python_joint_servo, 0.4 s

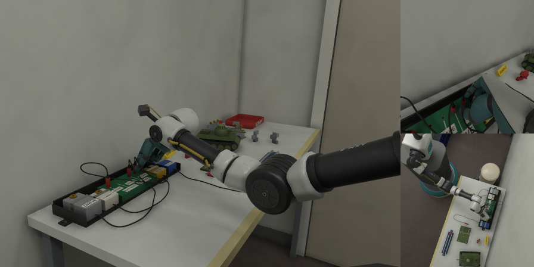R joints 61 13 53 2 -58 55, 770 -367 49, 42 35 -84, 64 -77 0, 11, tips 15 28 124, 15 65 125, 7 43 74, -10 40 67, -22 39 59. Torso joints 220. Base. Camera 190 318 406, 46 -85 -27, -88 -48 3
arm.servo_j([1.059, 0.222, 0.929, 0.041, -1.008, 0.951])
arm.gripper.move(0.011)
arm.move_thumb(0.015, 0.028, 0.124)
arm.move_index(0.015, 0.065, 0.125)
arm.move_middle(0.007, 0.043, 0.074)
arm.move_ring(-0.010, 0.040, 0.067)
arm.move_little(-0.022, 0.039, 0.059)
torso.move(0.220)
base.move(0.000, 0.000, 0.000)

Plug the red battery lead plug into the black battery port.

arm.servo_j([1.006, 0.269, 1.078, 0.096, -1.097, 0.919])
arm.move_thumb(0.015, 0.029, 0.124)
arm.move_index(0.015, 0.066, 0.126)
arm.move_ring(-0.010, 0.040, 0.066)
arm.move_little(-0.021, 0.039, 0.059)
